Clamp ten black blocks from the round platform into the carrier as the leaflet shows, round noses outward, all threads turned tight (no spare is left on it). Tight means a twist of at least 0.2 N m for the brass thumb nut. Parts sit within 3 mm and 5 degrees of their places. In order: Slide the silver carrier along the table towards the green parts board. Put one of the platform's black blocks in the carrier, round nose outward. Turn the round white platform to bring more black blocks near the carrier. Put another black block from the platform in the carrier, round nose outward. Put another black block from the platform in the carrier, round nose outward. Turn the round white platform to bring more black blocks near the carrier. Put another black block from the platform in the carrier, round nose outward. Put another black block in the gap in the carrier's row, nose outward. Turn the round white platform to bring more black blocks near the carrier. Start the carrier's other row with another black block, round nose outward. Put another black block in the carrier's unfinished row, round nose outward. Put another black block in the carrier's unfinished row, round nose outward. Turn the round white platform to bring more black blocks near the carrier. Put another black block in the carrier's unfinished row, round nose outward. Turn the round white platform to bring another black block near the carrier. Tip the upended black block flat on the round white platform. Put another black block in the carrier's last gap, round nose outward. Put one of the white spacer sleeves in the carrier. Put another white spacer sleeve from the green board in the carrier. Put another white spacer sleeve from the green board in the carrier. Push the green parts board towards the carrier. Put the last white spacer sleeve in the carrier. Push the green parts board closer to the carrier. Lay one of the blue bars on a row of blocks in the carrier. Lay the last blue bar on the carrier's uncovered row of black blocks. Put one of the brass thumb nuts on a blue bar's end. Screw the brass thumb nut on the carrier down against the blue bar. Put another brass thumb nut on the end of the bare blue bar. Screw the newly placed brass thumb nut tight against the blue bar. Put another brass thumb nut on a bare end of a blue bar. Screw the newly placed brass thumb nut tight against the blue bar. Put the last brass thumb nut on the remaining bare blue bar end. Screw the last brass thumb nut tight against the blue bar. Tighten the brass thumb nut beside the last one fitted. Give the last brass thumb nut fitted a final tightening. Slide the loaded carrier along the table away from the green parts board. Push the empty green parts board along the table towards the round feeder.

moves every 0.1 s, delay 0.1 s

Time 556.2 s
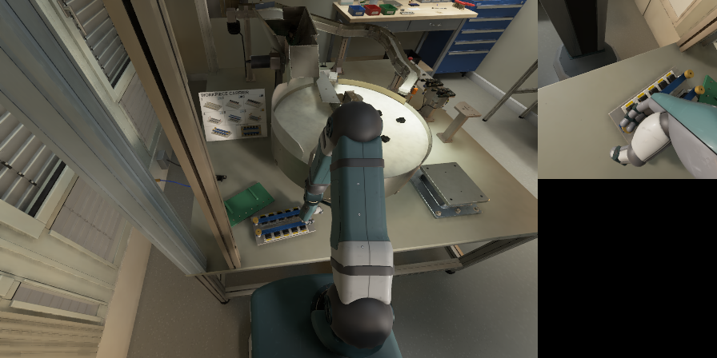C551 R550708364556580522426560471036t515519625i523569625m507570624e540566336

R501507498501561500500i502511501m498510503
R501507498500561500500i502511501m498510503
R501507499500562500500m498510503
R501508500500562500500i500499500m497510503
R501507500500558500500i499496500m497511504
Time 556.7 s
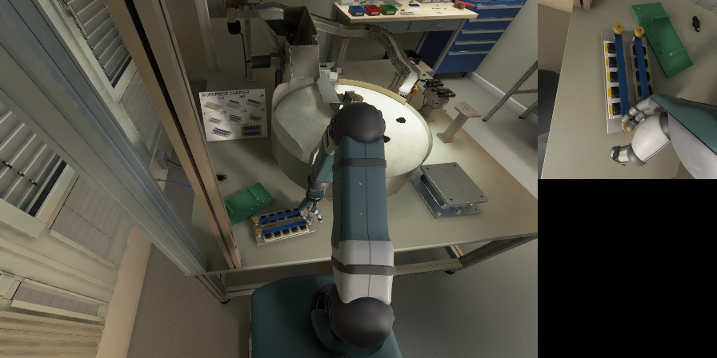C551 R548708360546580461439560551042t515519625i525580626m508571624e543567336

R502504501499538500500i499495500m497512504
R505500501499517500500i499495500m496512504
R506497501i499496500
R506495502i499496500m495511503
R505496503
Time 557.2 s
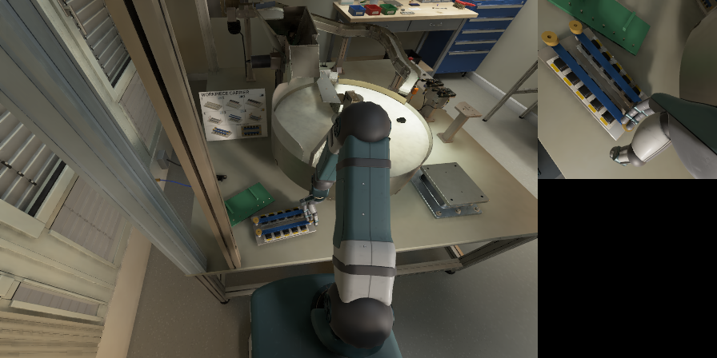C551 R546707359520580443474560576042t515519625i525576626m508576626e544566335

R501499501i500500499m497505501
Ri500501500m498502500
R499501500m499500499
R500501500500500500500t500501500m502498498
R499501501504499500500t501505499i500498499m504494497
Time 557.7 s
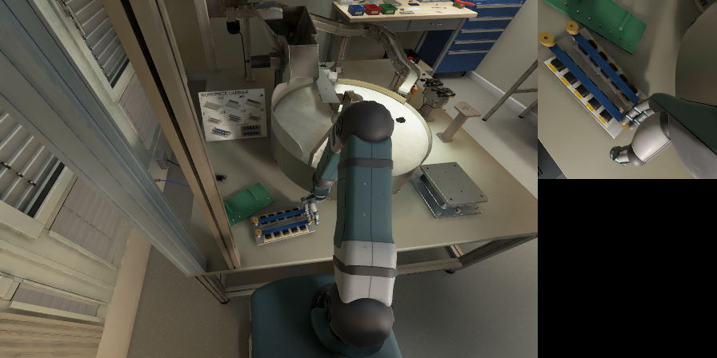C551 R546706359519580443475560576043t515519625i524574626m502581628e544565335

R499501501509499499500t501509498i500496499m503492497
R500501501514499499500t501512498i499494499m502491498
R500502501517498499500t500498500i500501500m501500500
R499502501519497498500t500501500i500499500m500500501
R498503502519497498500t499493501i501503500m500501501
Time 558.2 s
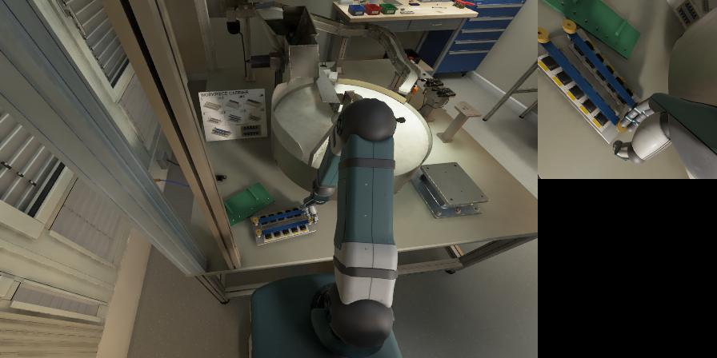C551 R546707360521589459474546585027t516528623i523570625m506572624e544563333

R498503502519498498500i500501501
R498504501519498498500
R499504501519497498500
R499504502518498498500
R499503502515498498500
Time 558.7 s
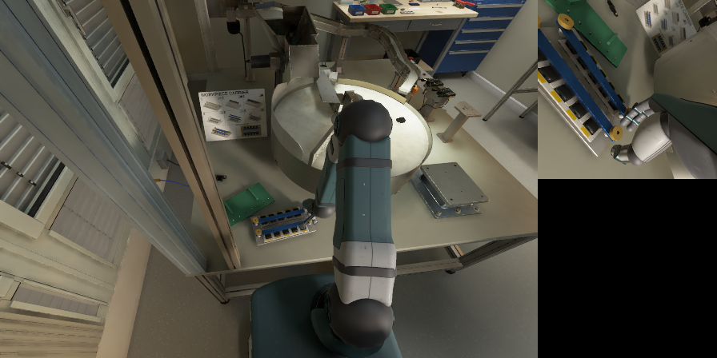C551 R545709363526596493471515594036t515522624i524572626m506573625e543565335

R499503501511499499500
R499502500506499499500
hold
hold
R500505501t500505500i500493499m500494500
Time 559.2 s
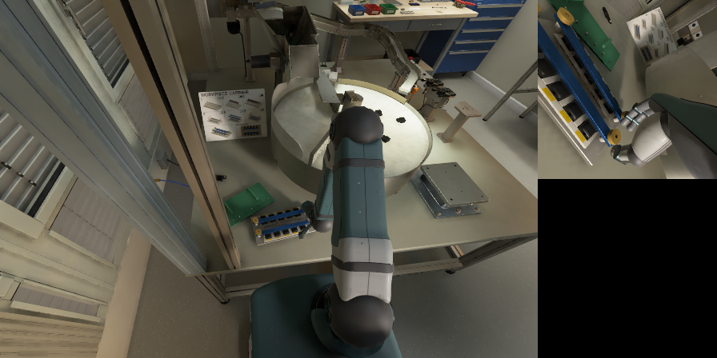C551 R545710364528595509469500595036t515521624i524572626m506573625e543570338

R499510501t500511500i500487499m500488500
R499511501i500487500m500488500
R499509500t500510500i500496500m500495500
R500506501t500499500m500498500
Rt502513496i499493497m500494497
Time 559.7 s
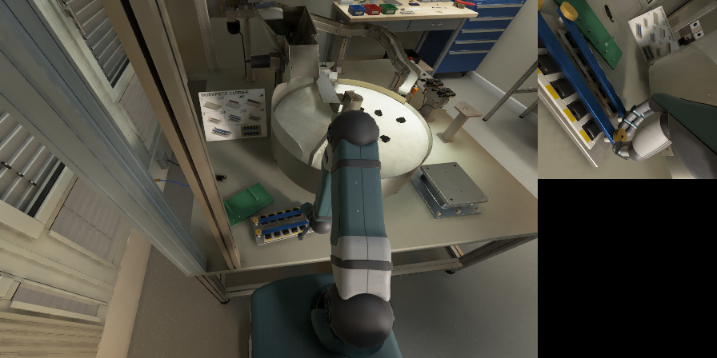C551 R545714364528595509469500595019t515528625i524562626m506562626e543574340

Rt503527490i498486495m499487494
Rt504538483i497482493m499483492
Rm499484492
Rt504537483i496482493m499483492
hold
R500500501500501501500
R501500502499506504500
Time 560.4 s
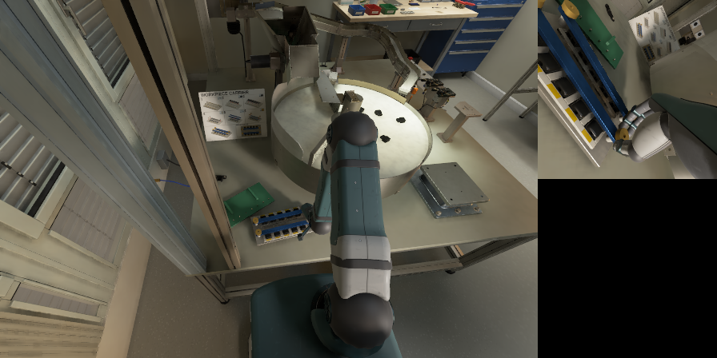C551 R545715364528596509469500595016t516530624i523561625m505560625e543575341

R502499502498511508500
R502499503498514510500
R503499503498515510500
R503499502499515510500
R503499502499515510500
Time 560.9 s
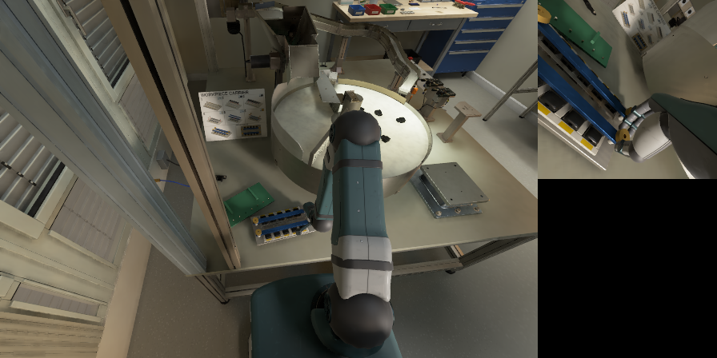C551 R545715364516599502487500599015t512530624i522560625m504560625e544574340

R504499502500515510500t508535484i498483493m501485492
R504499502501515510500t509534485
R504499501501515510500t510533486i498485494m501485493
R504499501501515510500m500485493
R504499501502515510500t512532487
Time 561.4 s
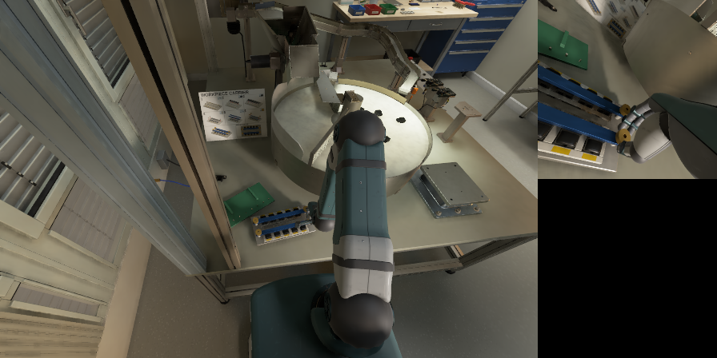C551 R545715364498600500513500599014t508530623i524558625m506560625e546574340

R504499501502515510500t513531488i497487495m499485494
R504499500503515510500t515530488m499486494
R503500500504514510500t516529489
R502500500504514510500t516528489m499487494
R502500500504514509500t517527490i496487495
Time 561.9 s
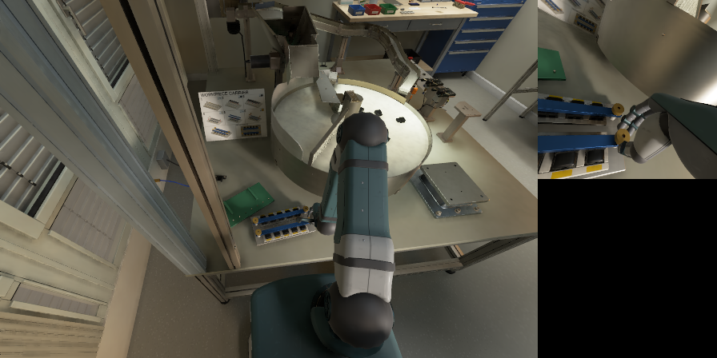C551 R545714364482598508538500593013t507531623i525559625m506560625e548576341

R502500500503509506500i496488495m500488494
Rt518527490
hold
Rt519528489i498487494
R500500500500500500500
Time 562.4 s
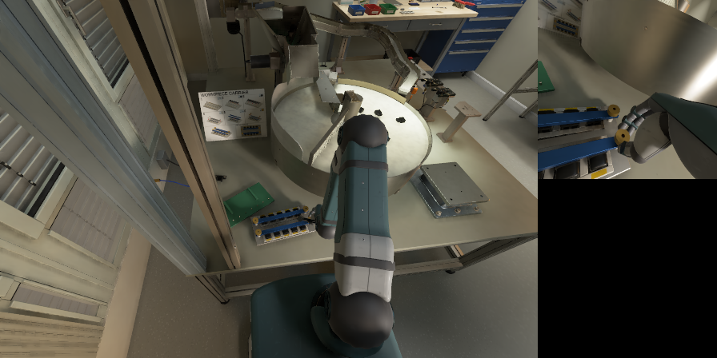C551 R545714364475596514549500587014t507531623i523559625m506560625e549577341

Rt520528488i497486494m499487494
hold
hold
R500500501t514525491i498487495m499489495
R500500502500501501500t507511497i499494498m500495498
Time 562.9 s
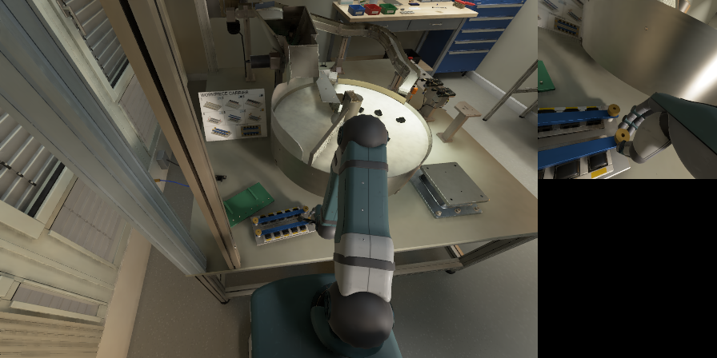C551 R545714364475596514548500588015t510530623i523560625m506561625e549577341

Rt499500500i500501500m500501500
Rt500498500i500503500m501503500
Rt501496500i500505500m500505500
Rt504494500i500508500m500508500
Rt507495500
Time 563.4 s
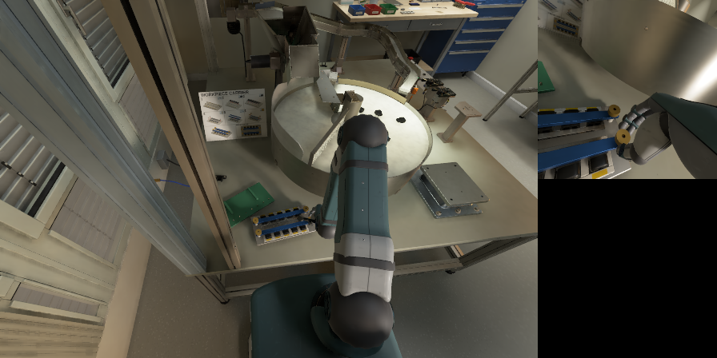C551 R546714364475596514549500587021t508527623i524563625m506563625e549577341

Rt507496501
Rt504500501
Rt501501501
R500500500499496497500
R499500499496487491500
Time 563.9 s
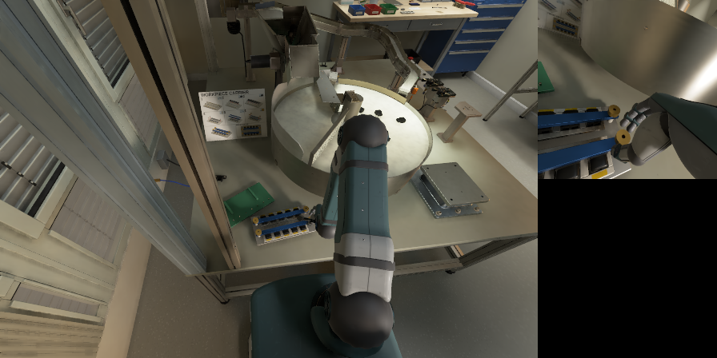C551 R546714364474596514549500587032t515523624i524569625m506570625e549577341

R497499500494480486500t500501500
R497499501495478485500
R497500501496477485500
R497500500497477484500
R497499500499477485500
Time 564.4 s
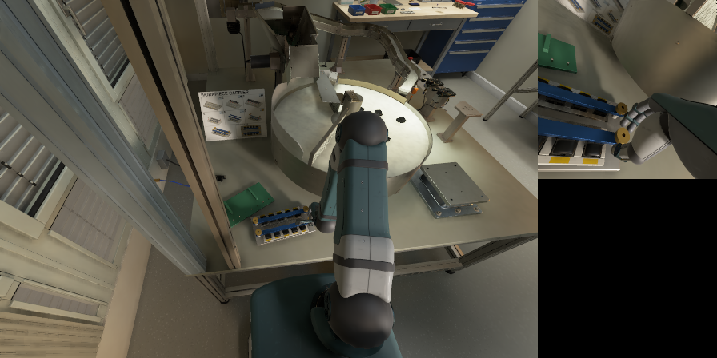C551 R545715364495600501518500598031t515524625i524569625m506570625e547574340

R496500499500478485500
R497500499501482488500
R498500499501491494500
hold
R500500500
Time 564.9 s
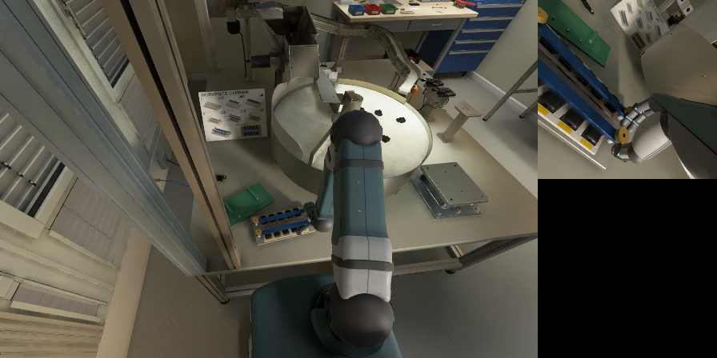C551 R545714364517598503485500599031t515524625i524569625m506570625e544574340

hold
Rt500512500i500489501m501489501
R500501501i500489501
Rt500503500i500495500m500495500
R500500501t501511496i499497497m499498497
Rt503526490i498492495m499492494
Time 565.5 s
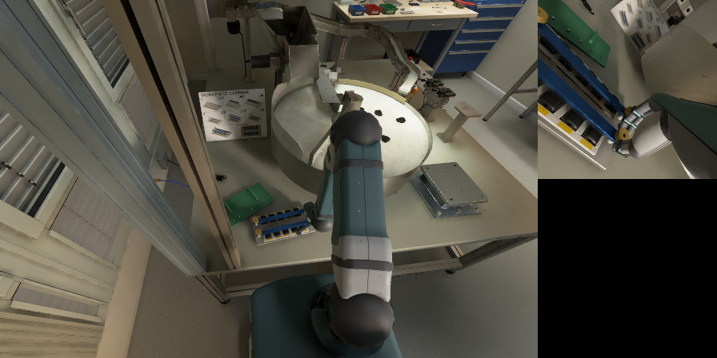C551 R545714364517599503485500599019t515528626i524562627m507563626e544574340

Rt504536484i498486494m499486493
Rt504536483i498485494m499486493
Rt504536483i497484494m499484493
R500499502500503502500i497484494m500484493
R501499503500508506500
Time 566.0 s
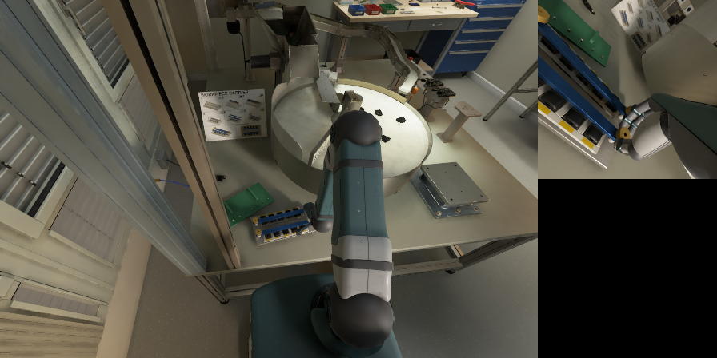C551 R545715364517599502486500599015t516532624i523562625m505563624e544574340

R502499503500512508500
R502499502500514509500
R502499502500514510500
R503499502501514509500
R503499502501514509500
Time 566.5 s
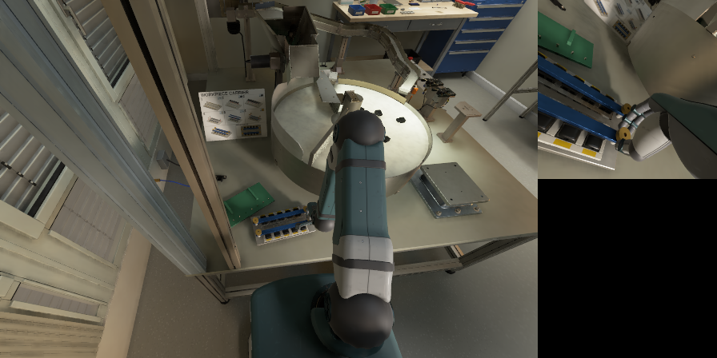C551 R545715364502600500508500600015t512532624i524561624m506563624e546574340

R503499502502514510500
R503499502502514510500
R503499502503514510500t511535483
R503499501503511507500
R503499501502506504500
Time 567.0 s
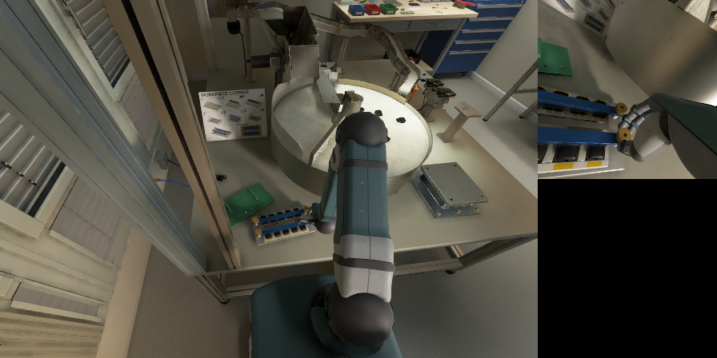C551 R545715364486599505531500595014t509532623i525560624m506563624e548575340

hold
Rt514535483i496485494
R502499502
R500500500500500500500t515536483i496484494
hold
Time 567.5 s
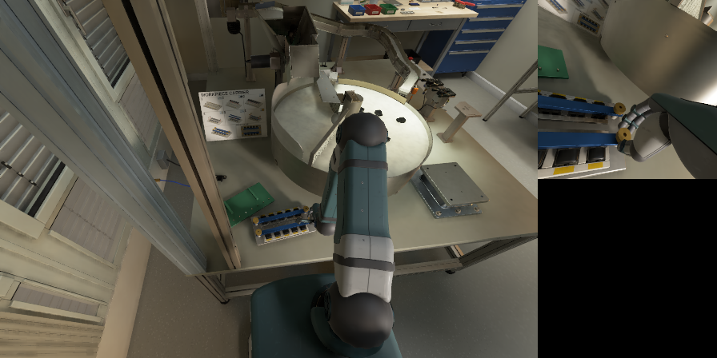C551 R545715364484599506534500594014t509533623i524561625m506563624e548576340

hold
Rt516535483i496483493
R500500500500500500500
hold
Rt516536482
hold
R501500500t512526489i498488495m500488495
R502500501500502501500t503508498i499496499m500496499
R503499502500503501500t499499500i500501500m500501500
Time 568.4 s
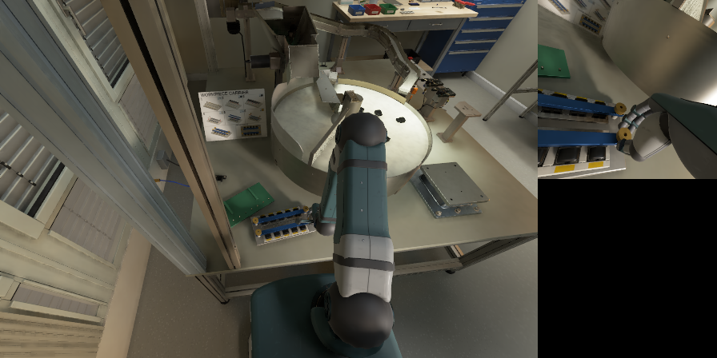C551 R545715364485599506532499595015t511533623i524561625m506564624e548576340

R503499502t500497500i499504500m500503500
Rt501495500i500506500m500506500
Rt503493500i500508500m500507501
Rt505494500i500505500m500503501
Rt504497500
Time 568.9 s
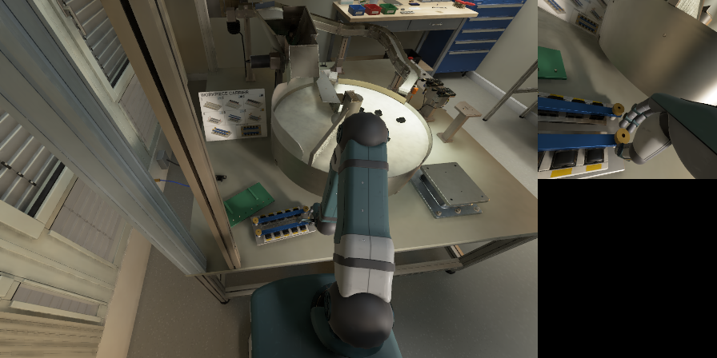C551 R545714364484599506535500594027t511526624i524567625m506569625e548575340

hold
R500498500t501499500i500502500m500502500
R499488502500498499500
R498480504499496497500i500502500
R497479507499492495500
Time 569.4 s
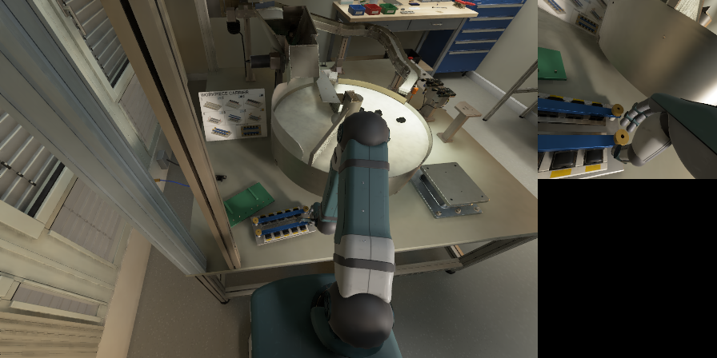C551 R545712364484599506534500594034t515522624i524571625m506571625e548573339

R496484510499488492500
R495488513499486491500
R494491514499485490500
R494497515499484490500
R494503515500484489500
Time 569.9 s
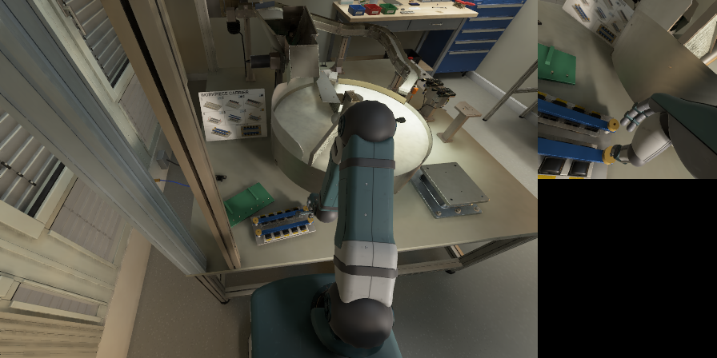C551 R544704370497600502513498599035t515522624i524572625m506572625e545564334

R494510514500484490500
R495513513499485490500
R495512510499488492500
R496508507500492495500
R498504503501496497500
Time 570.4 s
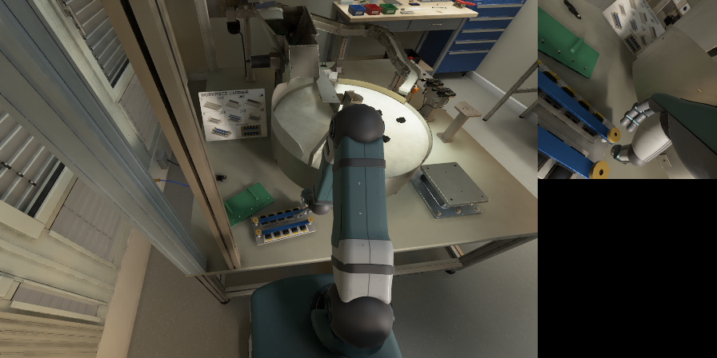C551 R542709377515599502485500599035t515522624i524572625m506572625e542569337

hold
R500500500500500500500
hold
hold
R499504500t500506500i500493500m500493500
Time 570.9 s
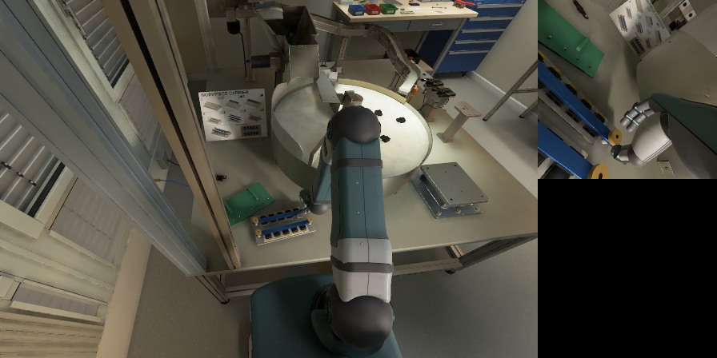C551 R542710378517598503481500598035t515522624i524572625m506572625e541570338

R499509500t500511500i500489500m500488500
R499511501i500488500m500488500
R500509501t500509501i500495500m500494500
R500506500t501504499i499498499m500498499
Rt503520493i498492497m500492496
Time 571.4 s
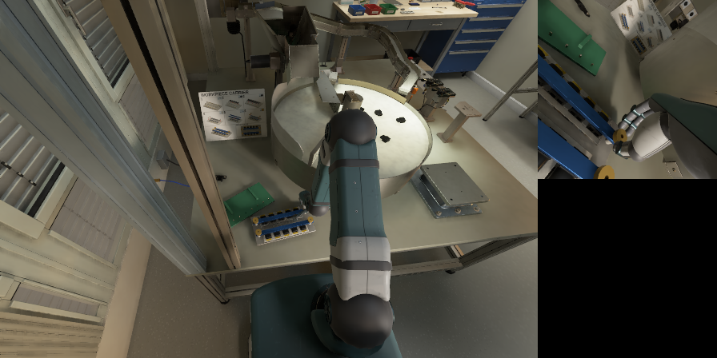C551 R541713378517599503481500598019t514528625i525562626m506561626e541573340

Rt505532485i497485494m499486492
Rt505536483i497483494m499484492
Rt505536483i497481493m499483492
hold
hold
R500500501500501500500
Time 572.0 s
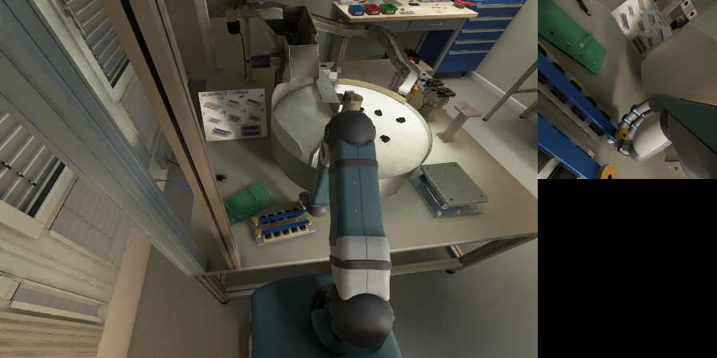C551 R541714378517599503481500598014t513531624i525560625m504560625e541574340

R501500502499505504500
R502500502499511507500
R502499502499513509500t507534484i496485494
R503499502499514509500
R503500502500514510500t509532486m501484493
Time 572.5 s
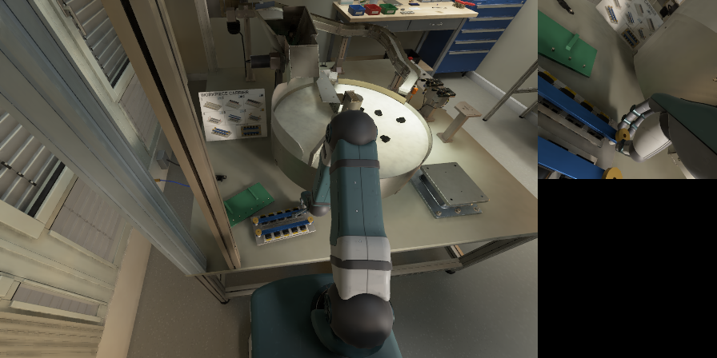C551 R541714378507600500496500600014t511531624i525560625m504560625e542574340

R503500501501514510500m501485493
R504499501501514510500t511532486i497486494
R503500500501514510500t512531487i497486495
R503500500502514509500
R503500500502513509500
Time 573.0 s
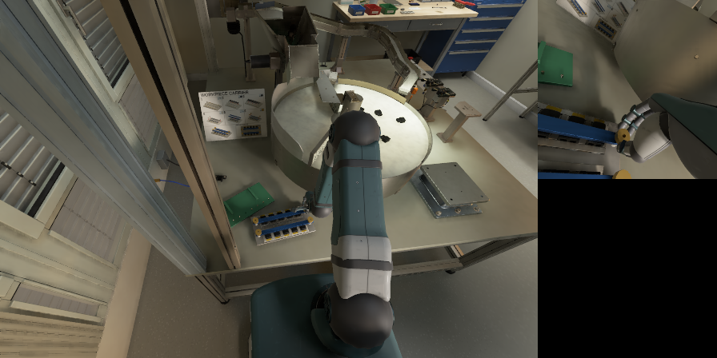C551 R541714378490599502521500598014t509531623i525560625m506561625e544574340

R502500500501509506500t514530488i497487495m500486494
Rt515529489
Rt516528489i497488495
Rt516527489m499486494
Rt513521494i497491497m499490496
Rt504507499i499497499m500496499
Rt500499500i500501500m500501500
Rt500497500i501503500m500503500
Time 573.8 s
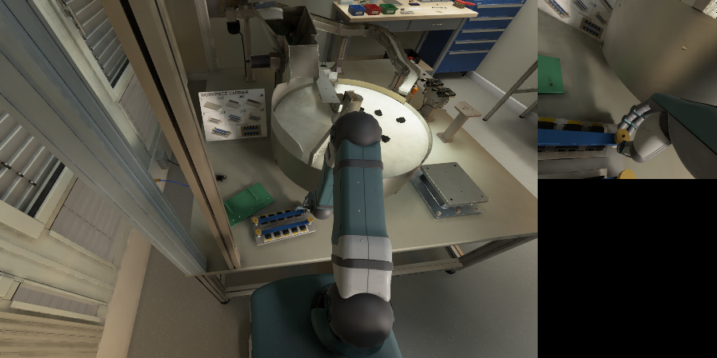C551 R542714378484599505530500595015t508530624i524560625m507561625e545575340

Rt501496500i501505500m500505500
Rt505493500i500510500m500509500
Rt507494501i499507500m500506500
R500500500t505497501
Rt503500500
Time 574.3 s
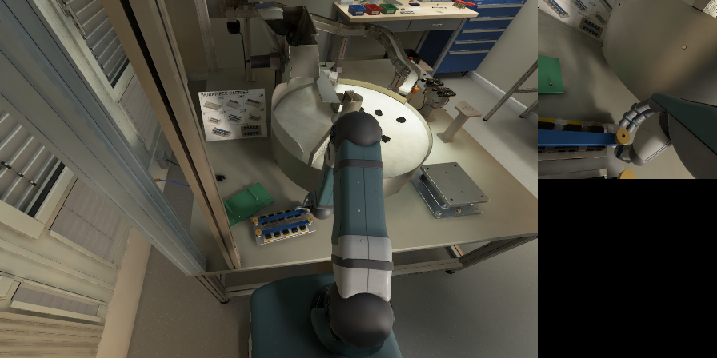C551 R542714378484599505530500595031t512523624i525569625m507570626e545575340

R500500500500499499500
R499500500499493495500t501501500
R498500500498487491500
R498500500498484489500
R498500500499483488500
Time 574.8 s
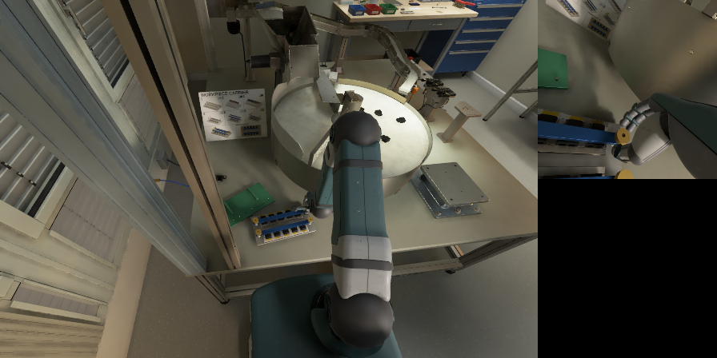C551 R542714378490599502521500598032t515523624i524569625m507570626e544575340

R498500500499483488500
R497500500500483489500
R497500500501484489500
R498500499501485489500
R499500499501490493500
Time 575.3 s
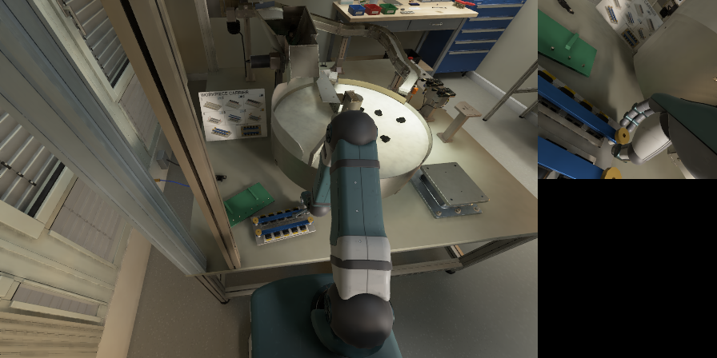C551 R542714378511599502490499600031t515523624i524569625m507570626e542574340

hold
hold
Rt500506500i500495500m500494500
R499500501t501504499i500497500m500498499
Rt502515496i499493498m499492497
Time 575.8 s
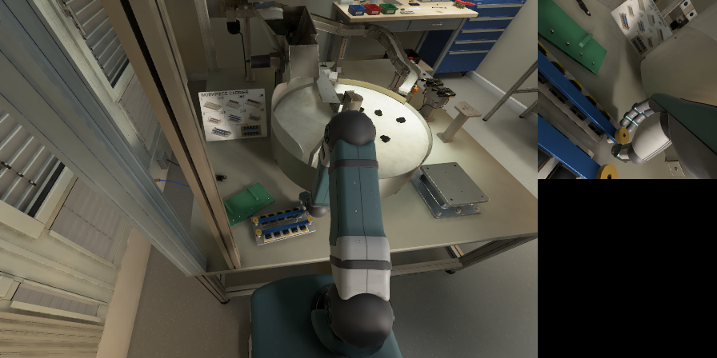C551 R542714378517598504481500598030t515524624i524569625m507569626e541574340

Rt500504500i500495500m500495500
Rt500497501i500497501m500497501
Rt500502500i500501501m500501501
Rt502519494i498495498m499495497
Rt504533486i498488494m499488493
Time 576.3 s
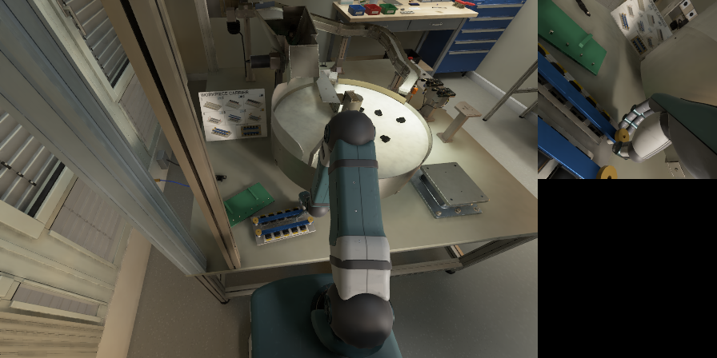C551 R541714378517599504481500598022t515527624i524563626m506563625e541574340

R501499501499505504500t504535485i498485494m499486493
R502499502499511508500t505534484i498483493m500484493
R502498502499514509500t505534485i497484494
R502498502500514509500
R502499502500514509500
